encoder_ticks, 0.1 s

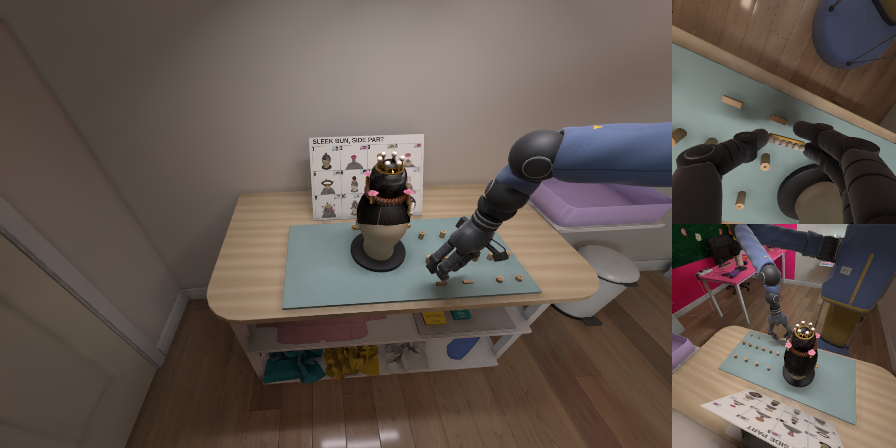R joints 111 47 -118 121 -62 8 36, 656 -195 84, 1 18 -98, -60 79 14, 36, tips 0 -30 176, 15 20 176, -15 36 178. Torso joints 587. Base. Camera 138 12 660, 73 15 -66, 20 -98 0
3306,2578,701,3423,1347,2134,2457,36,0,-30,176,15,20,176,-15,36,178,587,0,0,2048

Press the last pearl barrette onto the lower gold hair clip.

3304,2659,724,3418,1427,2186,2277,21,0,-20,173,15,20,175,-15,19,174,586,0,0,2048
